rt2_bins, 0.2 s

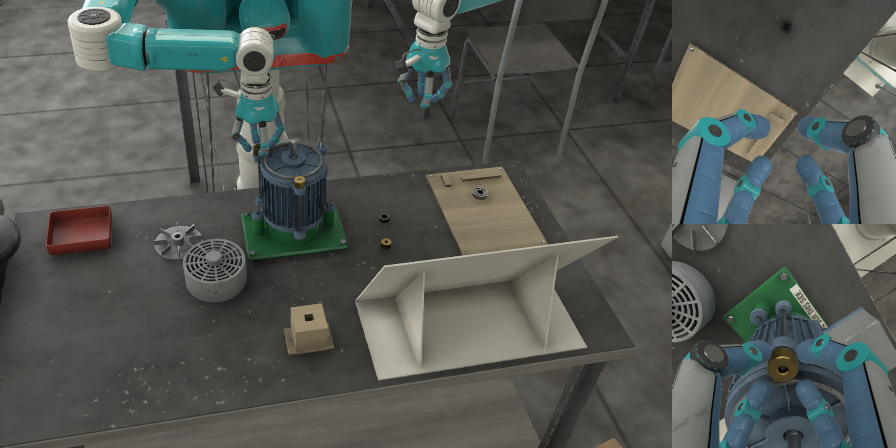R 424 -48 224, 0 0 -100, -15 99 0, 30, tips 0 -22 123, 22 0 123, 0 22 123, -22 0 123. L 408 297 298, 0 0 -100, -16 -99 0, 31, tips 0 23 123, 22 0 123, 0 -22 123, -22 0 123. Base. Camera 1606 -150 1118, -71 16 -69, 19 98 4

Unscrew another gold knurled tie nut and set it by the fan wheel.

0 128 128 127 128 128 43 194 128 128 128 128 128 128 128 128 128 128 128 128 128 128 128 128 128 128 191 128 128 128 128 128 128 128 128 128 128 128 128 128 128 128
